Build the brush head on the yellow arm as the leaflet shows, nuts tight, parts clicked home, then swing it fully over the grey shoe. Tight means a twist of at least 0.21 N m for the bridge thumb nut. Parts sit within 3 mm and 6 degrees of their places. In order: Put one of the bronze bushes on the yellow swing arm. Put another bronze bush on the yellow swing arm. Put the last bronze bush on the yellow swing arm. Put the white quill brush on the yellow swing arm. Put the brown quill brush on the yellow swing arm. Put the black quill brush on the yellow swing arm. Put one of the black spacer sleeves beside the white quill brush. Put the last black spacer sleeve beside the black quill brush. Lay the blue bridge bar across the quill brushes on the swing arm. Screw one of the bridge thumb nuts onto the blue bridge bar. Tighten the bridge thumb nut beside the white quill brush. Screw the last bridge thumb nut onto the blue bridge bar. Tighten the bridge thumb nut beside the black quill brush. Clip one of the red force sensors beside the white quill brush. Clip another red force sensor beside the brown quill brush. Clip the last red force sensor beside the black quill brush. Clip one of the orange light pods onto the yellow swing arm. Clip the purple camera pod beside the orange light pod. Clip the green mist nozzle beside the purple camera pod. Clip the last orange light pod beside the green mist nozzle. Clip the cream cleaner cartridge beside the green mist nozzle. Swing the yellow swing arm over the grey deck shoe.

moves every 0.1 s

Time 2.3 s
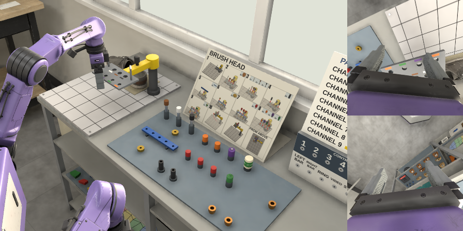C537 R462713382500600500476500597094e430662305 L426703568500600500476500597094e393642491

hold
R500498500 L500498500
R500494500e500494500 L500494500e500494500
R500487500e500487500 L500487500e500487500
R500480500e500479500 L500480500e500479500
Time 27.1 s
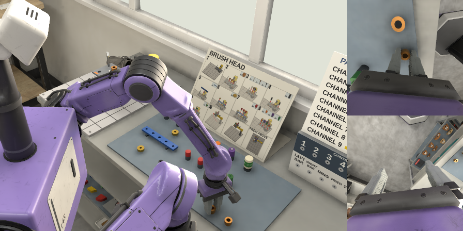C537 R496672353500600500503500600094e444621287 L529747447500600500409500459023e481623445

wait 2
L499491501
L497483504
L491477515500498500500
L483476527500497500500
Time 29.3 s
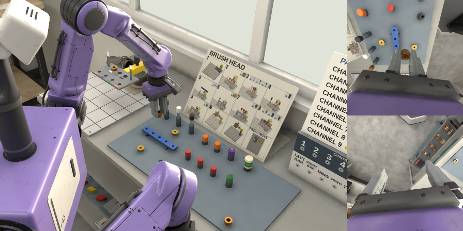C537 R496672353500600500503500600094e444621287 L483704520500600499417500444023e444592472

L468471555501497500500e513504496
L467471555501497500500e518506500
L467472555501496501500e521509506
L467472555501496501500e523511512
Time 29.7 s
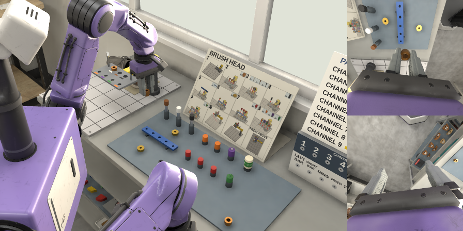C537 R496672353500600500503500600094e444621287 L474695536501600499419500441023e449594472

L467472554501497501500e524513518
L467472554501497500500e517513525
L467474554501497500500
L466478555501497500500
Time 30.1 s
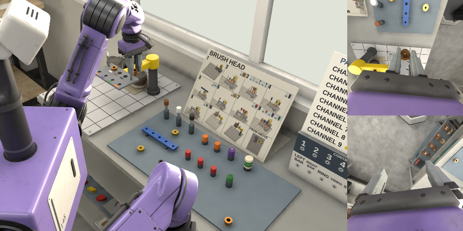C537 R496672353500600500503500600094e444621287 L461684558501600499422500438023e454598480

L465489556501497501500e497514545
L465501556501496501500e499520548
L469519551501496501500e498524549
L474533544501497500500e493524546
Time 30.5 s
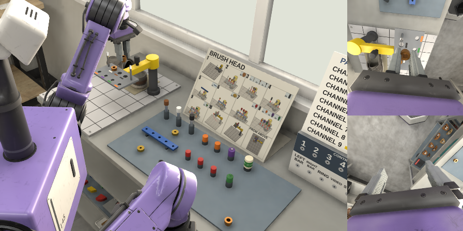C537 R496672353500600500503500600094e444621287 L450682575500600499424500435023e452604497

L481541532501497500500
L488541520501497500500
L494534509501497500500
L499525503
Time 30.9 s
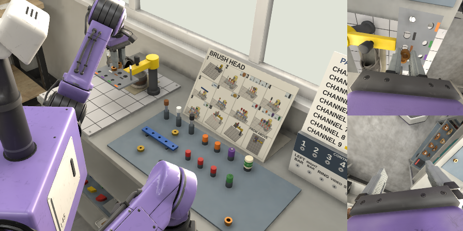C537 R496672353500600500503500600094e444621287 L443697586500600499427500432023e451611508

L500514500
hold
hold
hold
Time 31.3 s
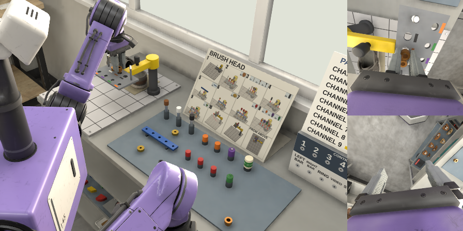C537 R496672353500600500503500600094e444621287 L443700586500600500427500431023e451612510

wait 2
L501501499
L501503500
L500505500
L500506500
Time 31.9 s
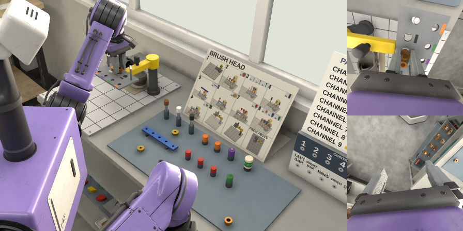C537 R496672353500600500503500600094e444621287 L443701586500600500427500431023e451613510

L500506500
L500506500
L500506500
L500505500
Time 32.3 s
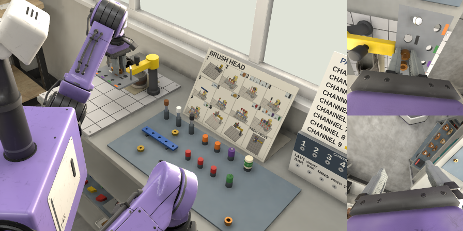C537 R496672353500600500503500600094e444621287 L443703586500600500427500431023e451613511

hold
hold
hold
L500500500
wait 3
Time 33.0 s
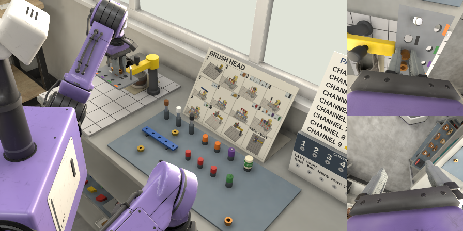C537 R496672353500600500503500600094e444621287 L443704586500600500427500431023e451613511

L500500500500500500513
hold
hold
L500493500
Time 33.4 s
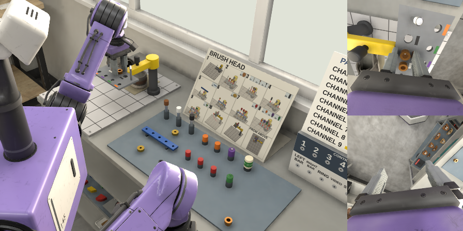C537 R496672353500600500503500600094e444621287 L443704586500600500427500431036e451613511

L500484499500501500509
L503469495500502500500
L506457489500503500500
L514455478500503500500
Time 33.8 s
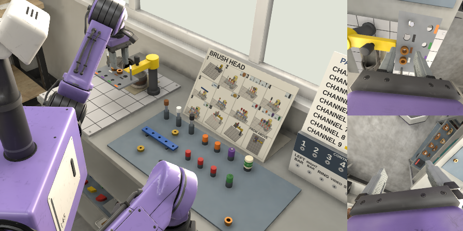C537 R496672353500600500503500600094e444621287 L445693584500600500426500433045e451610507

L521459466500503500500
L529472455500504500500
L534484448499504500500
L537497445499504500500e517488450
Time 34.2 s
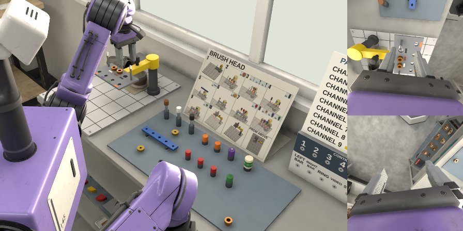C537 R496672353500600500503500600094e444621287 L455683569500600501423501437045e454602491

L537505444499504500500
L537510444499504500500
L537513444499504500500
L536515444499504500500
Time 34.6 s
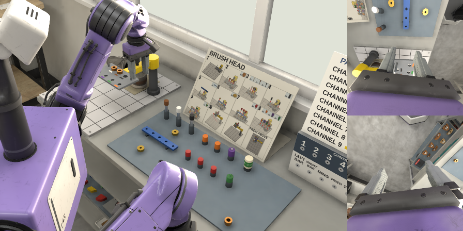C537 R496672353500600500503500600094e444621287 L468687549500600501420500441045e459599474

L535517444499504500500
L535520445499504500500e509505459
L535523447499504500500e509508461
L535525447499504500500
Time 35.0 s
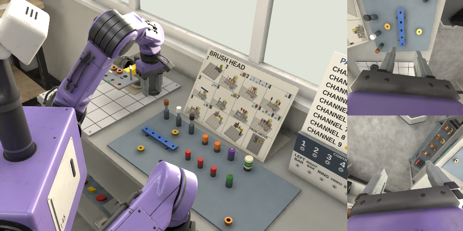C537 R496672353500600500503500600094e444620287 L480694531500600501417500445045e462601459

L535526447499504500500
L534526447499504500500
L534527447499504500500e496501480
L534527447499503499500e490495491
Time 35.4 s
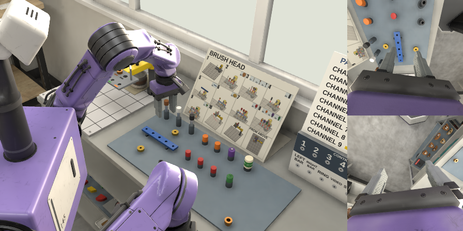C537 R496672353500600500503500600094e444621287 L493703512499600501414499449045e463604448

L534527447499504499500e488492501
L534526448499504499500e492493506
L535526448500504499500e498497507
L536526447500504499500e504501506
